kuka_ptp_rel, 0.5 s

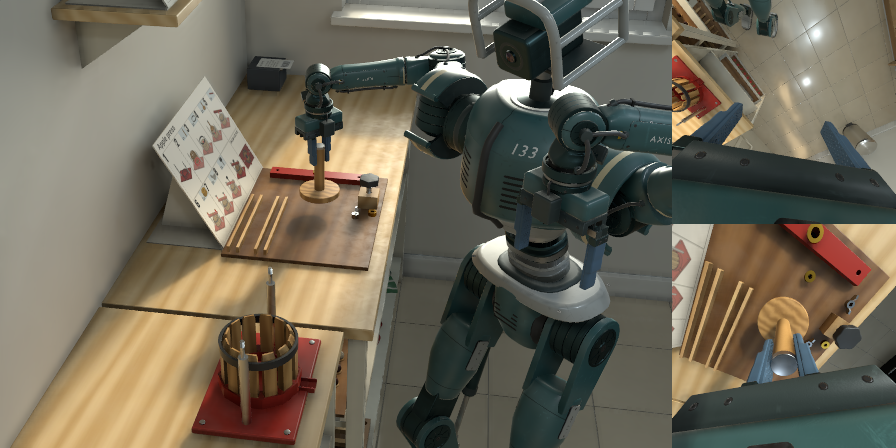R joints 98 139 -103 104 -99 85 57, 64 -631 156, -2 -1 -100, -100 1 2, 27. L joints -3 128 30 108 135 -98 33, 333 319 479, 0 0 -100, 0 100 0, 110. Torso joints 456. Base. Camera 1186 964 1158, -51 -69 -52, -81 59 1

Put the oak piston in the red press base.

R: PTP_REL {A1 1.71, A2 -12.79, A3 1.69, A4 13.55, A5 2.16, A6 5.47, A7 25.82}
R: GRIP(0.0)
L: PTP_REL {A1 0.09, A2 -0.15, A3 -0.09, A4 0.19, A5 -0.10, A6 0.06, A7 0.05}
SET_torso({t1 0.8})
